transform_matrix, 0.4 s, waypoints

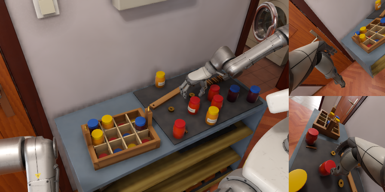R 544 -219 126, 1 1 -100, 60 80 2, 59, tips 12 13 134, 26 88 135, 7 88 135, -11 43 71. L 547 517 265, 0 0 -100, -94 34 0, 104, tips 9 10 133, 25 -112 135, 7 -113 135, -11 -113 131. Base. Camera 18 555 944, 55 -49 -68, -65 -76 2
right matrix: -0.802 0.597 0.014 0.544 0.598 0.802 0.009 -0.219 -0.006 0.015 -1.000 0.126; gripper: 0.059; thumb: 0.012 0.013 0.134; index: 0.026 0.088 0.135; middle: 0.007 0.088 0.135; ring: -0.011 0.043 0.071
left matrix: -0.344 -0.939 0.001 0.547 -0.939 0.344 0.000 0.517 0.000 -0.001 -1.000 0.265; gripper: 0.104; thumb: 0.009 0.010 0.133; index: 0.025 -0.112 0.135; middle: 0.007 -0.113 0.135; ring: -0.011 -0.113 0.131
base: 0.000 0.000 0.000

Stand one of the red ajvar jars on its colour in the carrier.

right matrix: -0.806 0.592 0.006 0.533 0.592 0.806 0.002 -0.232 -0.004 0.006 -1.000 0.122; gripper: 0.058; thumb: 0.013 0.013 0.134; middle: 0.007 0.089 0.135
left matrix: -0.341 -0.940 -0.002 0.548 -0.940 0.341 -0.005 0.517 0.005 0.000 -1.000 0.265
